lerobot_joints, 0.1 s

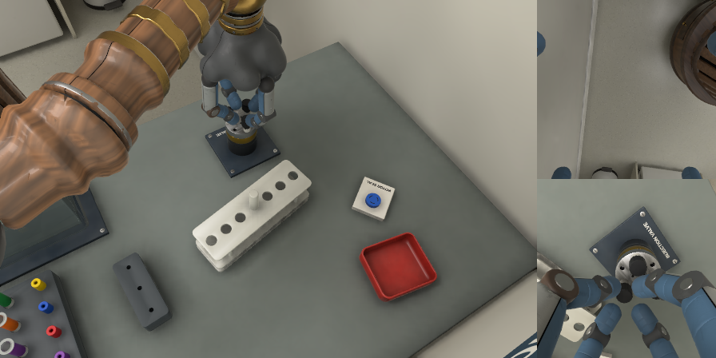R joints 42 93 -89 111 93 -90 27, 631 -138 131, -1 0 -100, 74 67 -1, 23, tips 0 -22 179, 21 0 179, 0 21 179, -21 0 179. L joints -103 -66 103 136 82 -115 144, 467 357 109, 0 0 -100, 0 -100 0, 195, tips 0 110 179, 110 0 179, 0 -110 179, -110 0 179. Torso joints 263. Base. Camera 688 -595 688, -1 50 -86, 100 6 2
{"right_j1.pos": 41.8, "right_j2.pos": 92.9, "right_j3.pos": -88.9, "right_j4.pos": 110.6, "right_j5.pos": 93.3, "right_j6.pos": -90.2, "right_j7.pos": 26.9, "right_grip.pos": 12, "right_thumb_x.pos": 0.0, "right_thumb_y.pos": -21.5, "right_thumb_z.pos": 179.1, "right_index_x.pos": 21.4, "right_index_y.pos": -0.1, "right_index_z.pos": 178.9, "right_middle_x.pos": -0.3, "right_middle_y.pos": 21.4, "right_middle_z.pos": 178.8, "right_ring_x.pos": -21.4, "right_ring_y.pos": -0.1, "right_ring_z.pos": 178.8, "left_j1.pos": -102.5, "left_j2.pos": -66.4, "left_j3.pos": 103.3, "left_j4.pos": 136.1, "left_j5.pos": 81.9, "left_j6.pos": -115.4, "left_j7.pos": 144.0, "left_grip.pos": 100, "left_thumb_x.pos": 0.0, "left_thumb_y.pos": 109.8, "left_thumb_z.pos": 178.8, "left_index_x.pos": 109.8, "left_index_y.pos": 0.0, "left_index_z.pos": 178.8, "left_middle_x.pos": 0.0, "left_middle_y.pos": -109.8, "left_middle_z.pos": 178.8, "left_ring_x.pos": -109.8, "left_ring_y.pos": 0.0, "left_ring_z.pos": 178.8, "t1.pos": 262.5, "forward.pos": 0.0, "left.pos": 0.0, "turn_left.pos": 0.0}

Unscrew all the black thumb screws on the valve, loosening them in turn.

{"right_j1.pos": 41.0, "right_j2.pos": 93.8, "right_j3.pos": -89.6, "right_j4.pos": 110.5, "right_j5.pos": 94.0, "right_j6.pos": -88.9, "right_j7.pos": 50.6, "right_grip.pos": 12, "right_thumb_x.pos": 0.0, "right_thumb_y.pos": -21.3, "right_thumb_z.pos": 178.8, "right_index_x.pos": 21.1, "right_index_y.pos": -0.2, "right_index_z.pos": 179.0, "right_middle_x.pos": -0.5, "right_middle_y.pos": 21.4, "right_middle_z.pos": 178.8, "right_ring_x.pos": -21.2, "right_ring_y.pos": -0.1, "right_ring_z.pos": 178.9, "left_j1.pos": -102.5, "left_j2.pos": -66.4, "left_j3.pos": 103.2, "left_j4.pos": 136.1, "left_j5.pos": 81.9, "left_j6.pos": -115.4, "left_j7.pos": 143.9, "left_grip.pos": 100, "left_thumb_x.pos": 0.0, "left_thumb_y.pos": 109.8, "left_thumb_z.pos": 178.8, "left_index_x.pos": 109.8, "left_index_y.pos": 0.0, "left_index_z.pos": 178.8, "left_middle_x.pos": 0.0, "left_middle_y.pos": -109.8, "left_middle_z.pos": 178.8, "left_ring_x.pos": -109.8, "left_ring_y.pos": 0.0, "left_ring_z.pos": 178.8, "t1.pos": 263.1, "forward.pos": 0.0, "left.pos": 0.0, "turn_left.pos": 0.0}
